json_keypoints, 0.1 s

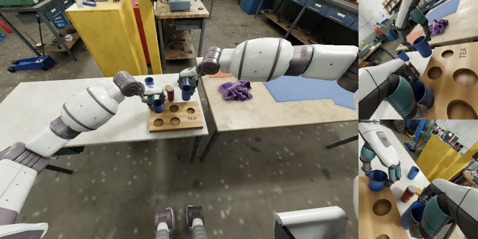R 729 -103 933, 0 0 -100, 79 62 0, 55, tips 20 18 153, 30 95 154, 5 91 155. L 671 84 882, 0 0 -100, -73 69 0, 57, tips 21 -17 153, 30 -97 155, 5 -93 154. Base. Camera 178 -7 1445, 55 -5 -84, -9 -100 0
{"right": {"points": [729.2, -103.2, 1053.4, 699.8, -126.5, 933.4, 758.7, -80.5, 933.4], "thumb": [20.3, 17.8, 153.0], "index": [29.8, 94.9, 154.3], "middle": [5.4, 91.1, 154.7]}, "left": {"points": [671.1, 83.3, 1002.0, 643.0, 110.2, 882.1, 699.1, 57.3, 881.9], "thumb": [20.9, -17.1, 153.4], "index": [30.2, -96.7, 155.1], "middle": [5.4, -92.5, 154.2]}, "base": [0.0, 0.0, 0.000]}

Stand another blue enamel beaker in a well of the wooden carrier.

{"right": {"points": [729.4, -103.4, 1054.1, 705.8, -122.3, 934.2, 753.2, -85.2, 934.1], "thumb": [20.4, 30.8, 151.4], "index": [30.1, 87.4, 153.3], "middle": [5.8, 86.0, 153.5]}, "left": {"points": [671.1, 83.3, 1001.1, 642.5, 110.8, 881.2, 699.7, 56.9, 881.0], "thumb": [21.0, -16.1, 153.4], "index": [30.2, -97.0, 154.5], "middle": [5.4, -94.0, 154.2]}, "base": [0.0, 0.1, 0.000]}
